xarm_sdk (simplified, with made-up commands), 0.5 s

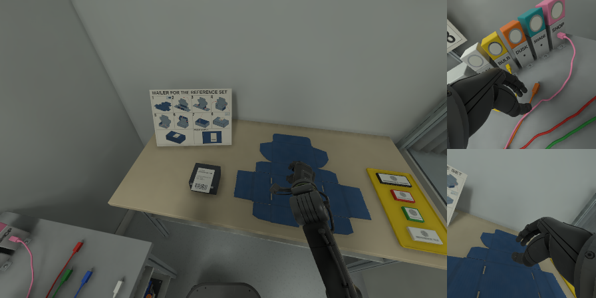R 466 -231 1016, 52 2 -85, 76 -48 45, 21, tips 12 23 104, 20 56 105, 5 56 105, -8 33 55, -18 33 50. L 63 581 910, 26 -4 -97, -19 -98 0, 21, tips 12 -22 105, 20 -56 105, 6 -56 105, -8 -34 55, -18 -33 50. Base. Head 0 48. Camera 128 1 1513, 67 0 -74, 0 -100 0
right.set_servo_cartesian([465.9, -230.6, 1015.5, 152.3, -15.3, 65.7])
right.set_gripper_position(218)
right.move_thumb(12.1, 22.6, 103.9)
right.move_index(19.6, 55.7, 104.9)
right.move_middle(5.0, 55.9, 104.9)
right.move_ring(-8.0, 33.2, 54.9)
right.move_little(-18.0, 32.7, 50.1)
left.set_servo_cartesian([63.5, 581.3, 909.9, -179.8, -15.0, -10.9])
left.set_gripper_position(225)
left.move_thumb(12.4, -22.3, 104.7)
left.move_index(19.8, -56.2, 105.5)
left.move_middle(5.6, -56.1, 105.4)
left.move_ring(-8.2, -33.9, 55.4)
left.move_little(-18.0, -32.6, 49.9)
base.move(0.0, 0.0, 0.0)
head.move(0.0, 48.0)

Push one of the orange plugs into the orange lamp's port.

right.set_servo_cartesian([465.8, -230.6, 1015.5, 152.4, -15.3, 65.7])
right.set_gripper_position(220)
right.move_thumb(12.2, 22.4, 104.0)
right.move_middle(5.0, 56.3, 104.5)
right.move_ring(-8.0, 33.3, 55.1)
right.move_little(-18.0, 32.4, 49.9)
left.set_servo_cartesian([63.9, 585.1, 909.2, -179.9, -15.1, 8.2])
left.set_gripper_position(227)
left.move_thumb(12.4, -22.6, 104.1)
left.move_index(19.8, -56.1, 105.5)
left.move_middle(5.6, -56.5, 105.3)
left.move_ring(-8.3, -34.1, 54.8)
left.move_little(-17.5, -32.7, 49.1)
